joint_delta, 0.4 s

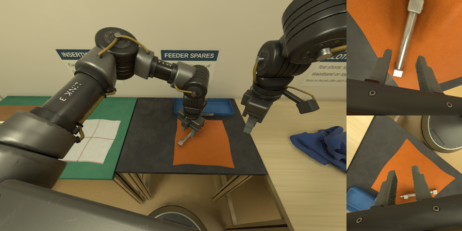R joints 136 18 -121 120 -62 35 -53, 423 -171 247, -6 -10 -99, -86 51 0, 26. L joints 101 0 -112 93 -68 10 150, 496 18 60, 0 0 -100, -52 -85 0, 41. Torso joints 679. Camera 127 16 574, 66 14 -74, 21 -98 0

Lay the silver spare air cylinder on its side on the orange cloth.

L455482476447519475466500
